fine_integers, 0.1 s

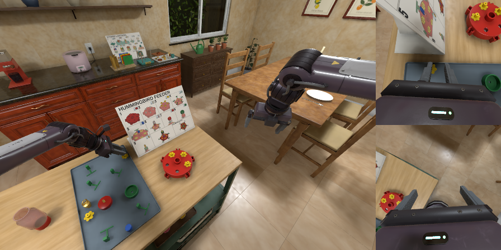R 549 -339 284, 27 -11 -96, -38 -92 -1, 110. L 628 308 86, 29 -50 -82, -86 -51 0, 30. Base. Camera 139 -5 679, 75 -5 -66, -7 -100 0
54864,-33947,28391,29956,-6009,4503,11000,62790,30786,8577,23782,-13533,7550,3046,0,0,0

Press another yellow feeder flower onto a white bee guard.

54922,-33965,28334,29962,-6009,4491,11000,64259,31915,7696,24028,-12800,8073,3046,6,0,1
